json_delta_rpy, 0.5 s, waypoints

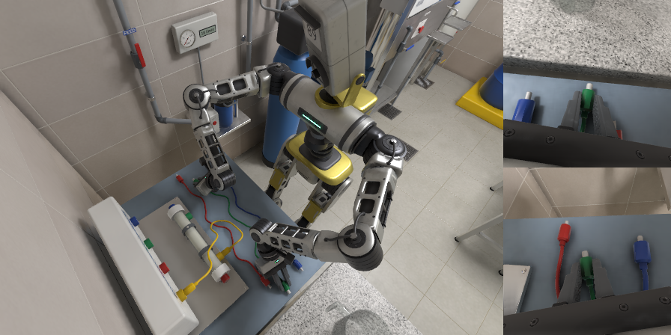R 432 -234 17, 18 -67 -72, -97 -26 0, 18. L 439 269 17, 10 70 -71, 99 -13 0, 19. Base. Camera 653 303 911, -40 -42 -82, -76 65 4

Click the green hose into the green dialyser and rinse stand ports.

{"right": {"position": {"x": 1.4, "y": 2.0, "z": 54.5}, "rotation": {"roll": 0.5, "pitch": -0.3, "yaw": 5.3}, "grip": 0.00}, "left": {"position": {"x": 2.5, "y": -4.4, "z": 53.6}, "rotation": {"roll": -1.5, "pitch": -1.3, "yaw": -5.1}, "grip": 0.00}, "base": {"forward": -0.1, "left": 0.0, "turn_left": 0.0}}
